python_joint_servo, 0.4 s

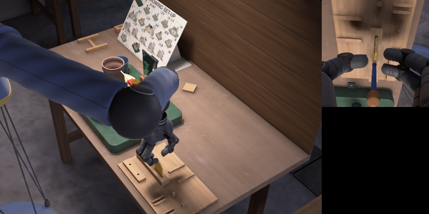R joints 92 69 -121 118 -63 -13 -45, 551 -462 880, 0 0 -100, -100 -2 0, 24, tips 0 -24 159, 15 23 160, -15 22 160. Torso joints 844. Base. Camera -58 -1430 2106, 41 64 -65, 84 -54 0
arm.servo_j([1.599, 1.204, -2.115, 2.060, -1.098, -0.234, -0.793])
arm.gripper.move(0.024)
arm.move_thumb(0.000, -0.024, 0.159)
arm.move_index(0.015, 0.023, 0.160)
arm.move_middle(-0.015, 0.022, 0.160)
torso.move(0.844)
base.move(0.000, 0.000, 0.000)

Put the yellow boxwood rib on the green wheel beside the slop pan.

arm.servo_j([1.521, 1.175, -2.123, 2.006, -1.023, -0.264, -0.842])
arm.gripper.move(0.023)
arm.move_thumb(0.000, -0.023, 0.158)
